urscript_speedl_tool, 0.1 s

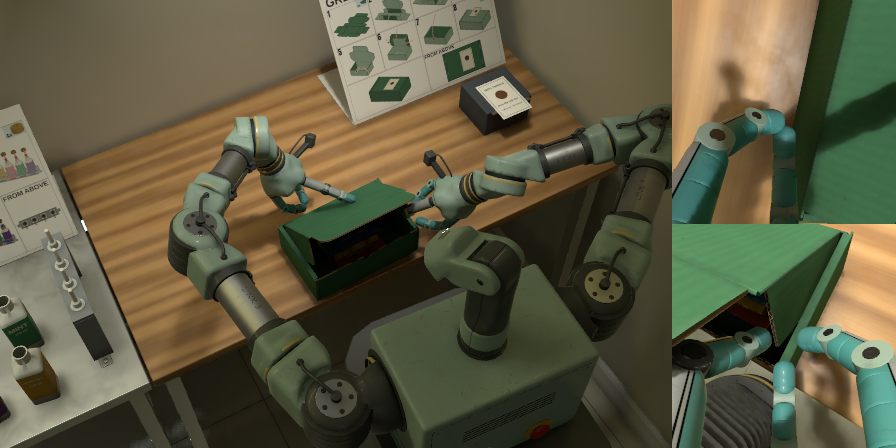R 101 1351 1036, -63 74 24, 74 48 47, 23, tips 0 -20 147, 17 10 147, -16 10 147. L -124 1389 1098, 34 94 9, 90 -30 -31, 74, tips 0 118 122, 7 -4 147, -7 -4 147. Base. Camera 2262, -3 80 60, 100 4 0

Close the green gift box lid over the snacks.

speedl(in_tool([0.027, 0.139, -0.129, -0.84, -0.25, 0.86]), a=5) # right
rq_move(214) # right
set_thumb([0.000, 0.000, 0.000]) # right
set_index([0.000, 0.000, 0.000]) # right
set_middle([-0.012, 0.002, -0.003]) # right
speedl(in_tool([-0.002, 0.003, -0.001, 0.04, -0.03, 0.04]), a=5) # left
rq_move(126) # left
set_thumb([0.000, 0.000, 0.000]) # left
set_index([0.000, 0.000, 0.000]) # left
set_middle([0.000, 0.000, 0.000]) # left
set_base([0.000, 0.000, 0.00])
